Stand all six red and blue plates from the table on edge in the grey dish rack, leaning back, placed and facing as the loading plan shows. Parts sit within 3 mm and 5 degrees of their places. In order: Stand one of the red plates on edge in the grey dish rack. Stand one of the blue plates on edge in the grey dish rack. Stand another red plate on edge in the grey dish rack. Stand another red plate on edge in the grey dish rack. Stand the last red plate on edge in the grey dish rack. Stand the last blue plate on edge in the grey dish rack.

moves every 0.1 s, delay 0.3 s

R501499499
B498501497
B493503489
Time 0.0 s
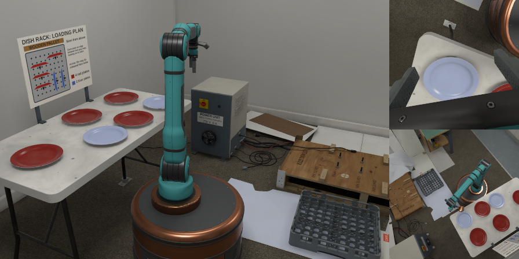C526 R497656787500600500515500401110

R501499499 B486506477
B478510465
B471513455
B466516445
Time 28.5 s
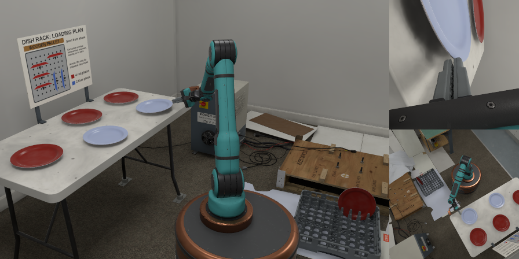C526 R466706787413534534468406513000

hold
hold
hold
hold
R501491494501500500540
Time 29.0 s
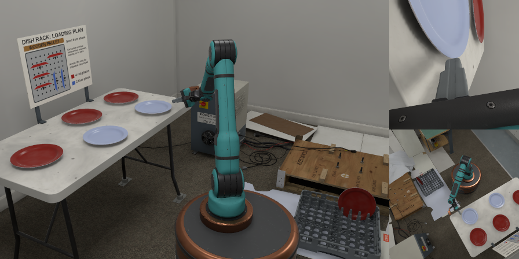C526 R466706787413534534468406513000

R503483487501500499540
R507478473501500499540
R510477461501500498531
R510482453500500499500
R509487450
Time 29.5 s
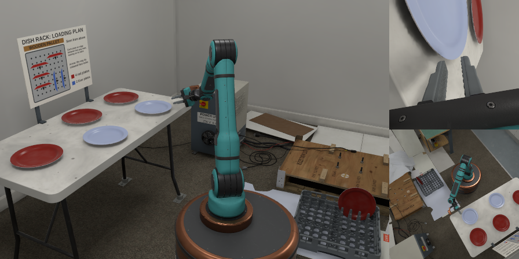C526 R467703784413535534468406512040

R506494454
R503497461499499501500
R501499472
R500499481
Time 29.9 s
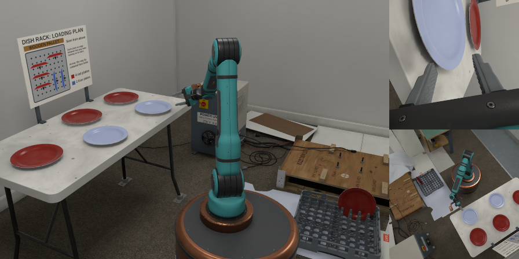C526 R470698769413535535467406512052

R500500489500500501500
hold
R500498497
R500498498
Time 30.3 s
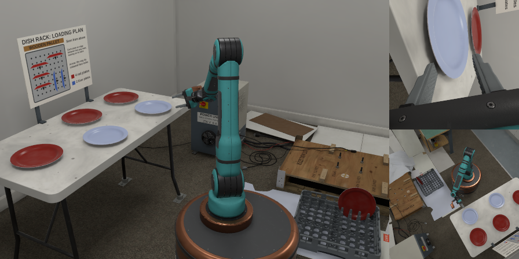C526 R470699762413535534468406513052

hold
hold
R492510501
R484520503
R478524505
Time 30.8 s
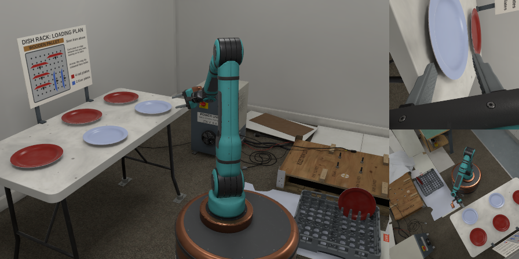C526 R470699761413534534468406513052

R477519506
R475510508
R474504509
R478501507
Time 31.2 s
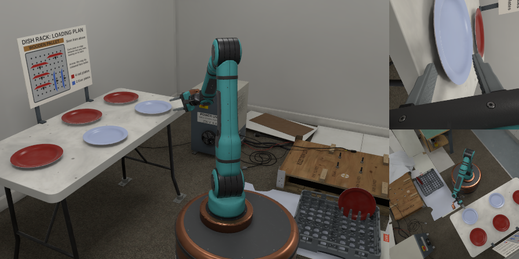C526 R464705763412534534468406513052

R485499505
hold
hold
hold
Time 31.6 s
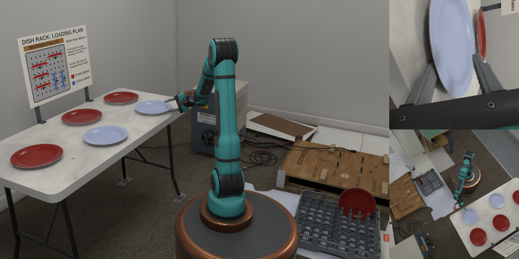C526 R457707766413534534468406513052

R499499499500500500460
R500499499500500500460
R500498499500500500460
R500498499501500500471
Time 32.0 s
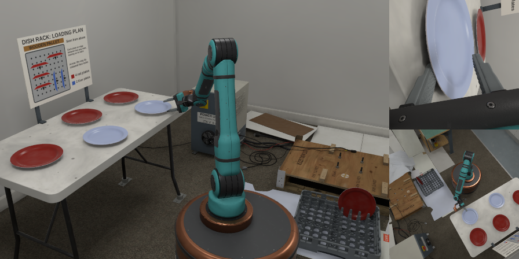C526 R456706766413534534468406513051

hold
hold
R500498499500500500500
hold
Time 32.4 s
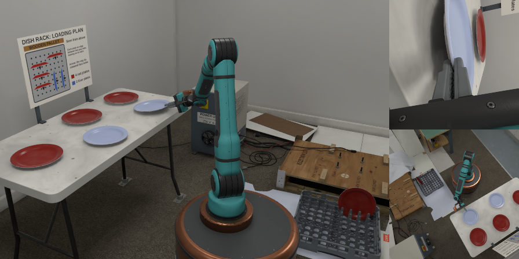C526 R456706766413534534468406512003

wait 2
R503486498499500497500
R505472497498500494500
R510455495497500491500
R514447494496500490500
R512457494497500492500
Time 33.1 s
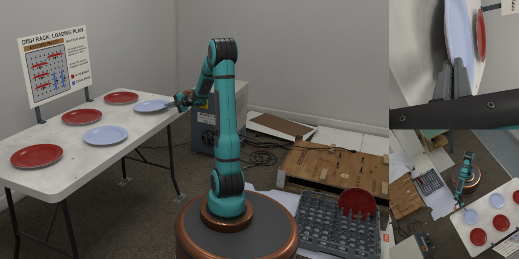C526 R456706766413535534467406513003

R508473497
R503488498
hold
hold
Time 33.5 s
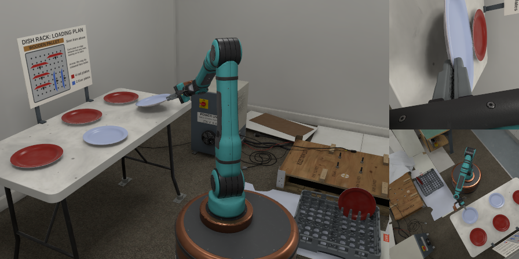C526 R460692764417546532457411517003

hold
R510494502500502500500
R522490507499504500500
R538485512499507499500
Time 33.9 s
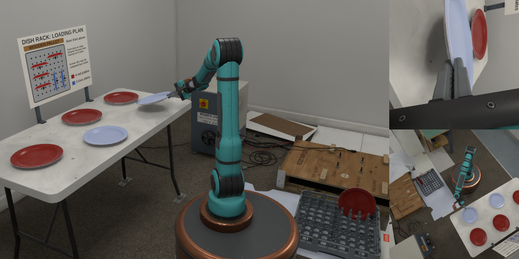C526 R460690764418548532456412518003

R550482516498510498500
R559480519498512497500
R566480521498514496500
R571481522498514496500
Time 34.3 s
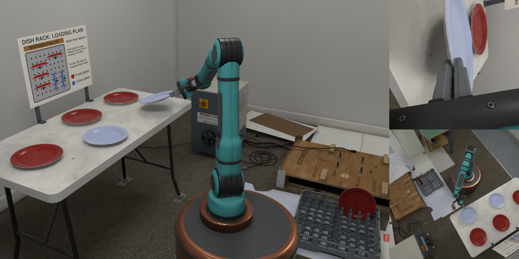C526 R466688766420549534456413520003

R573482521498515496500
R575485520498515496500
R575488518499515496500
R576490517498515496500
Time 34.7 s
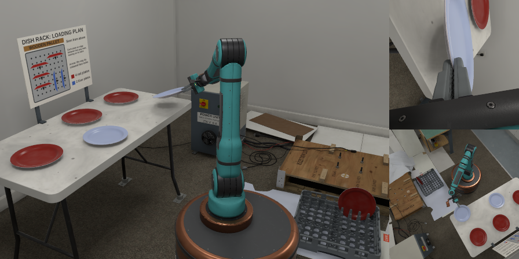C526 R488682774428554544455416530003

R577493515498515496500
R578497513497515496500
R578500511497515496500
R579504508496515496500
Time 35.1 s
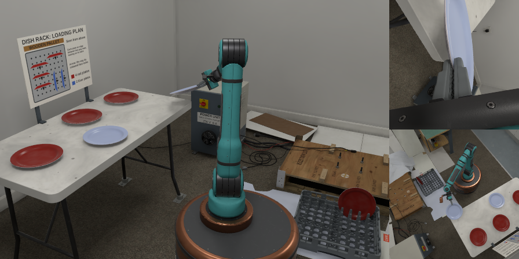C526 R512679780439558554457419539003

R578507505495515495500
R578512501494515495500
R577515498493515495500
R577519494492516496500
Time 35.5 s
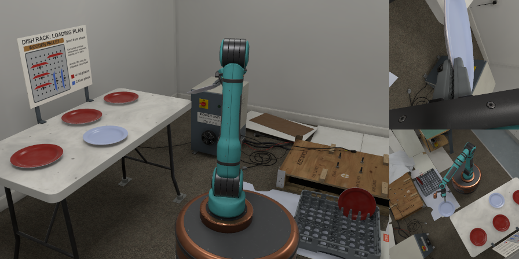C526 R536679783451563560461422549003

R576522491491516496500
R574526487490516496500
R573528484489516495500
R571531481488516496500
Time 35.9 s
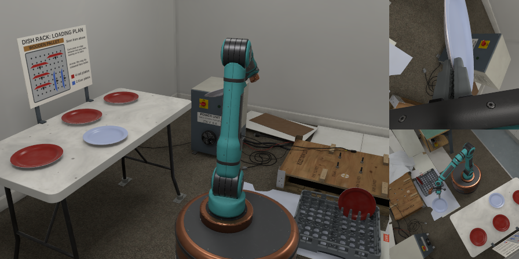C526 R558684783463569561465428560003

R570533479487517496500
R568535476487517497500
R566536474487518497500
R565537472487518497500
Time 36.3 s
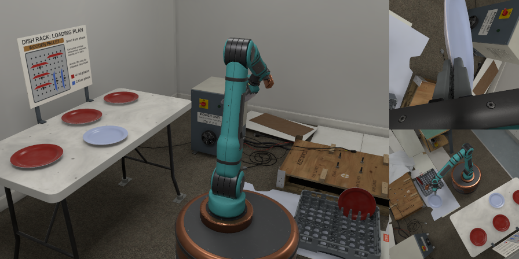C526 R583694778478579557475439575003

R563538470487519497500
R562538469487519498500
R561539467487520498500
R559540466488520499500
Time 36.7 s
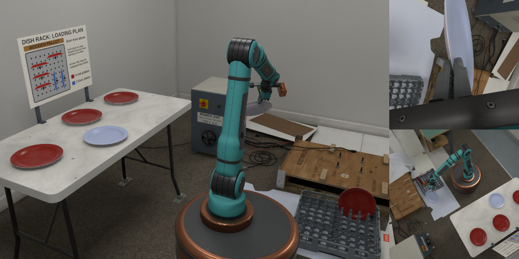C526 R604706770491587548490452587003

R557541465489521500500
R556542463489522501500
R555542463490522501500
R554543462490523502500
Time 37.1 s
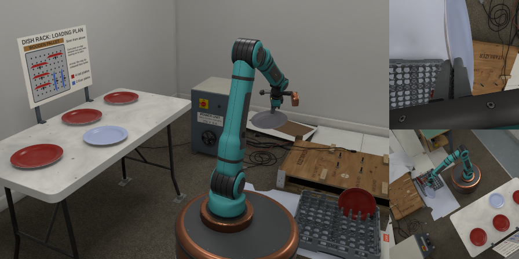C526 R621717761500593537506463593003

R552543461491523503500
R550544461491524503500
R549543461492524504500
R547542462493525504500
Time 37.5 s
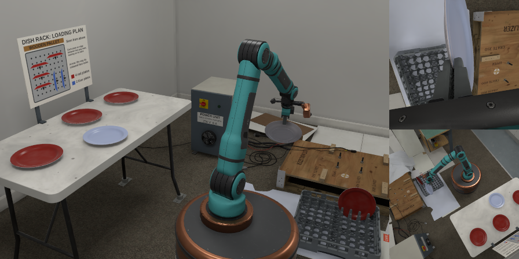C526 R640732749507597524532475591003

R546542461493525504500
R545541462494525504500
R544541463494525504500
R543540463495525504500
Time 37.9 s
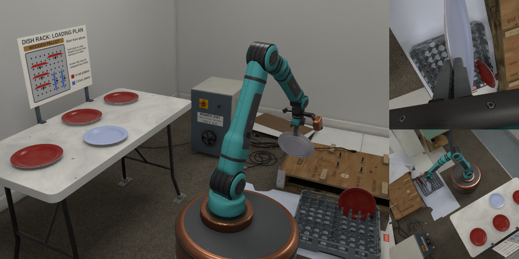C526 R654744738507599515553484583003

R542539463496525505500
R542538464496525505500
R542537464497525505500
R542536465497525504500
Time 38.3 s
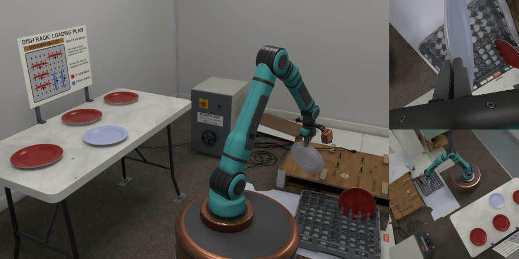C526 R670759725505600506577492563003

R543535465498526504500
R542535465498526504500
R543536465498526505500
R543536465499525505500
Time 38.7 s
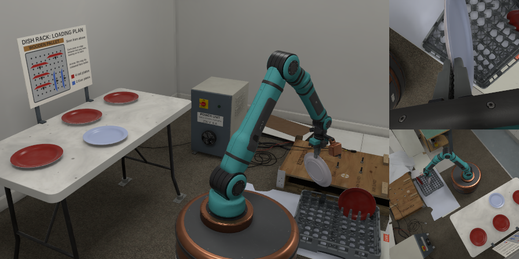C526 R683771714500600502592499540003

R543536465499525504500
R543537464499525504500
R543538464499525504500
R542541463500525504500
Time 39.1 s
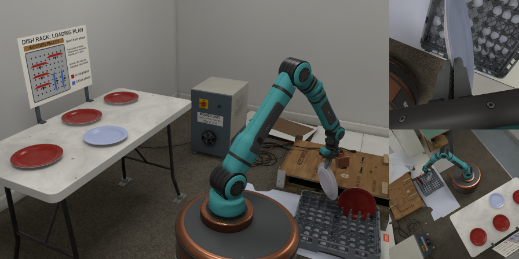C526 R697783703495600501599505513003

R541543463500525504500
R537545465500523503500
R531544469500519503500
R523540477500514502500
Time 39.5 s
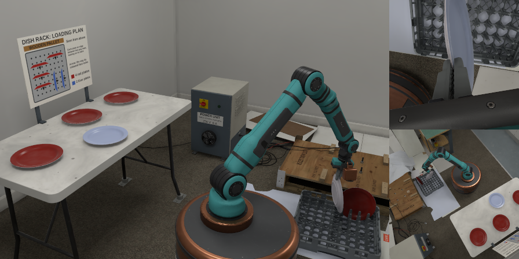C526 R709794693491600502599509488003

R516534483500510501500
R509525491500506500500
R504517494
hold
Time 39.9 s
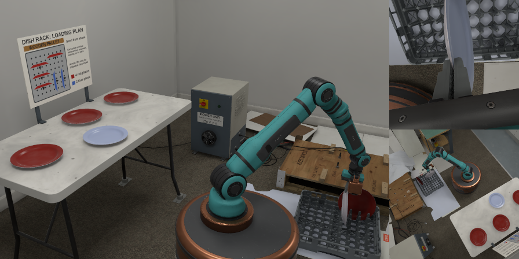C526 R720810683487599505593513465003

R500503499
hold
hold
hold
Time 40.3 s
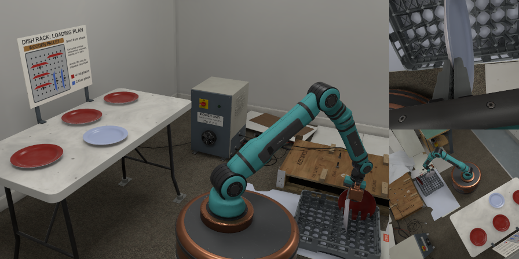C526 R722816681488599505591513462003

hold
hold
hold
R498498500
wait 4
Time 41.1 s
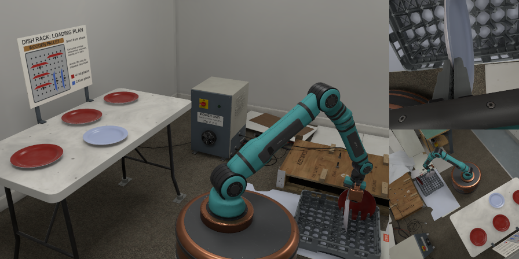C526 R722816681488599505591513462003

R503501503500501500500
R506505504
R506514504500501501500
R505524502
R504538500501501500500
